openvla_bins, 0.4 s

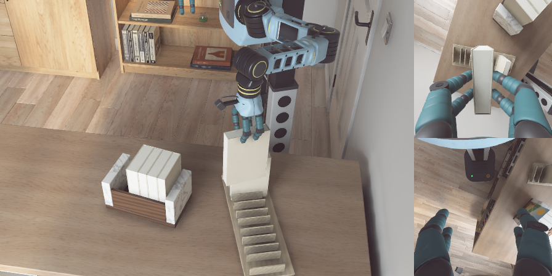R -81 -468 1764, 0 76 65, 24 63 -74, 112, tips 19 -66 131, 19 66 131, -19 66 131, -19 -66 131. L 108 -16 1409, 0 76 65, -31 -62 72, 25, tips 18 20 131, 19 -22 131, -19 -21 131, -19 20 131. Base. Camera 1299, 0 -76 -65

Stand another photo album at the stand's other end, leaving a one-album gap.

128 128 128 128 128 128 255 128 128 128 128 128 128 128 128 128 128 128 128 62 113 145 128 97 102 24 128 128 128 128 128 128 128 128 128 128 128 128 128 128 128
